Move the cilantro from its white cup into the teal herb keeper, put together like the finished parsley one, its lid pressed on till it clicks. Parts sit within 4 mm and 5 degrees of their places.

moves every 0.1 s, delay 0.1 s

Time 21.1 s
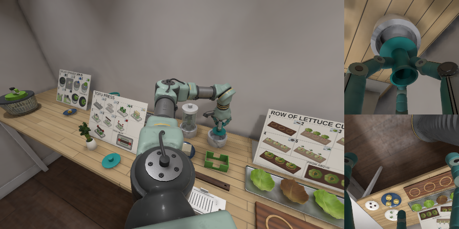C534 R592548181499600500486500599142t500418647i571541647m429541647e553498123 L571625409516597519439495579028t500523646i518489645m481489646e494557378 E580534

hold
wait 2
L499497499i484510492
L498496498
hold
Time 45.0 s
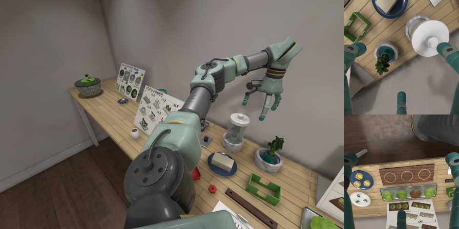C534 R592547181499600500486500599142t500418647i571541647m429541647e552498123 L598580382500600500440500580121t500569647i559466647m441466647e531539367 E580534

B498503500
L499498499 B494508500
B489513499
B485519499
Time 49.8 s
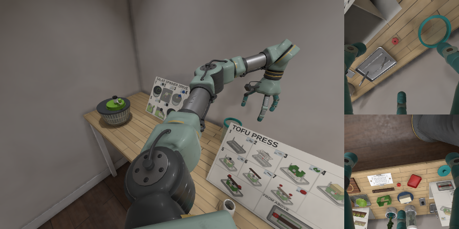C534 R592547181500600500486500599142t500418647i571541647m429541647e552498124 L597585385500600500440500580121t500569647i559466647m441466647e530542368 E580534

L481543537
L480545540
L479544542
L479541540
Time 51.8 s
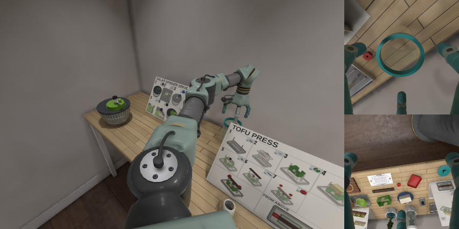C534 R592547181499600500486500599142t500418647i571541647m429541647e552498123 L587609408500600500440500580121t500569647i559466647m441466647e527553371 E580534

L499521497t500493500i495503501m506503501
L499533497t500497500i498501500m503501500
L499538498t500499500i498501500m502501500
L499536498t500496501i494503501m506503501
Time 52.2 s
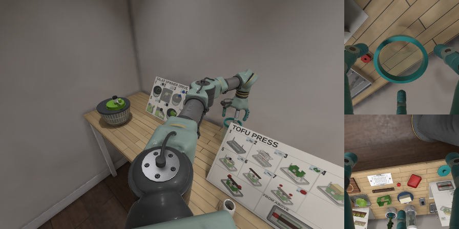C534 R592547181500600500486500599142t500418647i571541647m429541647e552498123 L588617407500600500440500580114t500564647i557467647m444468647e527557371 E580534

L499529498t500501500i500500499m501501500
L499518498t500498500i495503500m505503500
Lt500503499i502499499m497498499
hold
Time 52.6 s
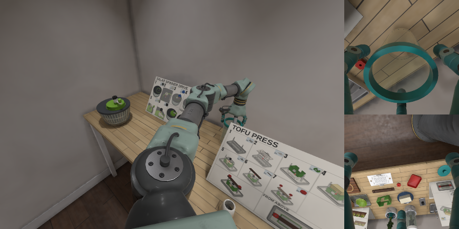C534 R592547181499600500486500599142t500418647i571541647m429541647e552498123 L588625407500600500440500580107t500563647i553469647m448470647e527561370 E580534

hold
hold
Lt500493500i497502500m503502500
Lt500485500i490506500m510506500
Lt500487500i490506500m510506500
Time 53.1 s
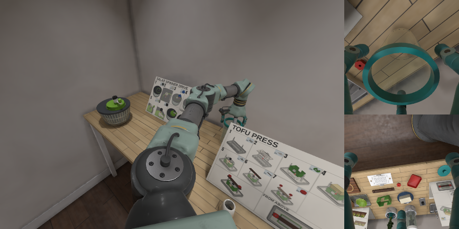C534 R592547181500600500486500599142t500418647i571541647m429541647e552498123 L588626407500600500440500580108t500561646i554469647m446469647e527561371 E580534

Lt500493500i490506500m510506500
Li490506500m510506500
Lt500506500i497502500m503502500
Lt500498500i489506499m510505499
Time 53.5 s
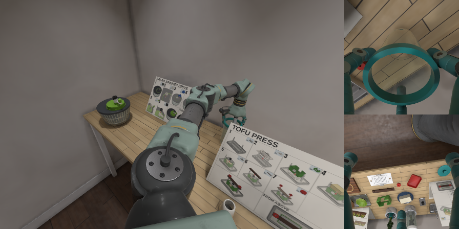C534 R592547181499600500486500599142t500418647i571541647m429541647e552498123 L588625407500600500440500580087t500553647i545474647m457475647e527561371 E580534

L498499499t500489500i482510497m517509497
L498497499t500487499i479512496m520511496
L498487499m520511496
L499474498
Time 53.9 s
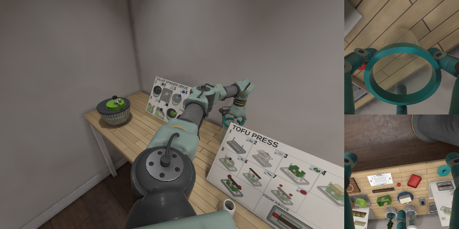C534 R592547181499600500486500599142t500418647i571541647m429541647e552498123 L587626407500600500440500580084t500552647i543475647m458476647e527561371 E580534

L498459494i479511496
L496448488
L494439482
L493433477
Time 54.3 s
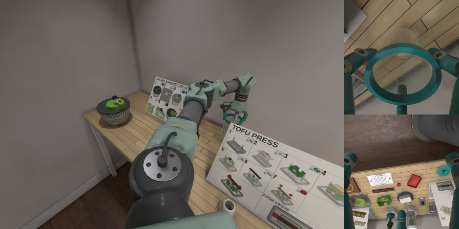C534 R592547181499600500486500599142t500418647i571541647m429541647e552498123 L587614406500600500440500580084t500553646i543475647m458477647e524555372 E580534

L493429476
L493427476
L493426478
L494425479
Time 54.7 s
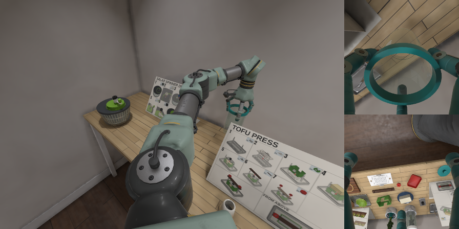C534 R592547181499600500486500599142t500418647i571541647m429541647e552498123 L585593399500600500440500580084t500553646i543475647m458477647e520545373 E580534

L494425479
L494425479e504453488
L494425479m521509496e505446484
L494428481e505445481
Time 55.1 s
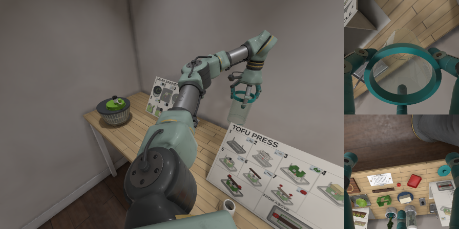C534 R592547181499600500486500599142t500418647i571541647m429541647e552498123 L584571393500600500440500580084t500553646i543475647m458477647e520532370 E580534

L495437485e507453480
L495451489
L497469493
L498483496
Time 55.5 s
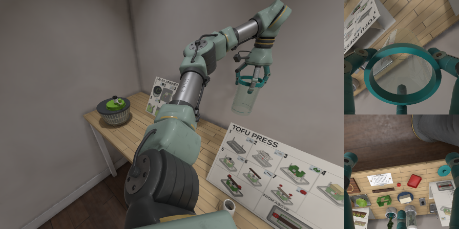C534 R592547181499600500486500599142t500418647i571541647m429541647e552498124 L582553389500600500440500580084t500552646i543475647m458476647e521520365 E580534

hold
hold
hold
hold
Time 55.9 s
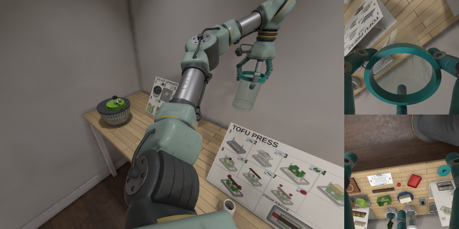C534 R592547181499600500486500599142t500418647i571541647m429541647e552498123 L582550389500600500440500580084t500552646i543475647m458476647e521519364 E580534

L498497498500500499500
B502498500
B506493500
B510488500
B515483500
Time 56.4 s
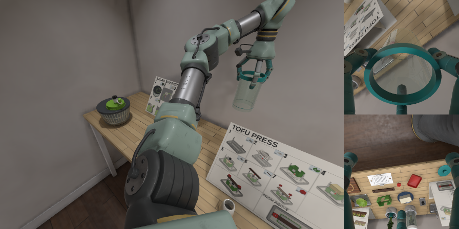C534 R592547181500600499486501599142t500418647i571541647m429541647e553498122 L582550389501600500440501580084t500552646i543475647m458476647e522519364 E580534

B519477499
B523472499
B527468499
B531464500
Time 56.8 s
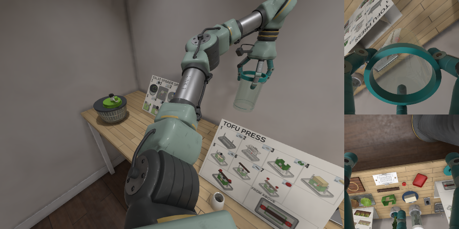C534 R592547181499600500486500599142t500418647i571541647m429541647e555498121 L583550388501600500440501580084t500552646i543475647m458476647e524519362 E580534

L498499499 B534460500
B537457499
B540454499
B542450499
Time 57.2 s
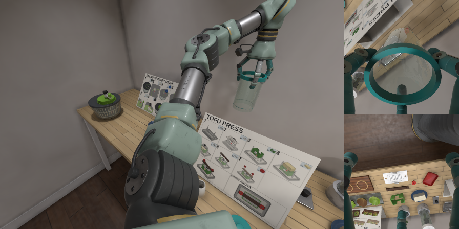C534 R592547181500600500486500599142t500418647i571541647m429541647e556498121 L583550388501600500440501580084t500552646i543475647m458476647e525519362 E580534

B544447499
L499497497 B546445499
Li479510496m521509496 B548444499
B549443499
